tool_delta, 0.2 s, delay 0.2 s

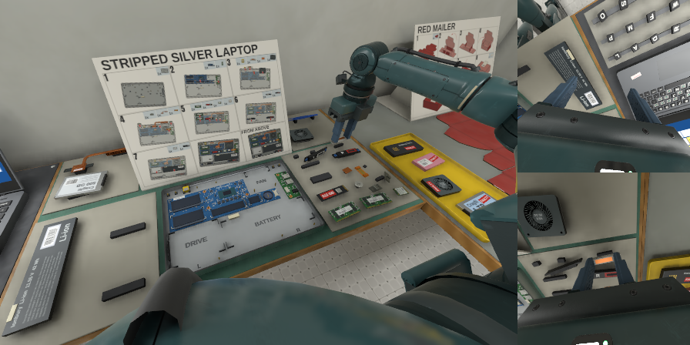R 245 359 499, 0 100 0, 91 0 42, 35. L -462 294 114, 0 100 0, -95 0 30, 92. Base. Head -20 46. Camera 404, 0 72 70, 100 0 0

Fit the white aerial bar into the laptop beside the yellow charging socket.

R502414480501499501489 L500500500 B500500500
